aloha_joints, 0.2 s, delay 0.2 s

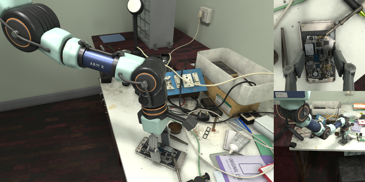R joints 34 30 50 -3 -69 14, 443 -306 23, 12 -13 -98, -73 -68 0, 57. Torso joints 343. Camera 280 -648 475, 23 80 -56, 96 -29 -2
[0.586, 0.518, 0.864, -0.045, -1.212, 0.249, 0.59, 0.343]

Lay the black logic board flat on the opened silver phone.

[0.586, 0.525, 0.845, -0.045, -1.199, 0.250, 0.58, 0.343]
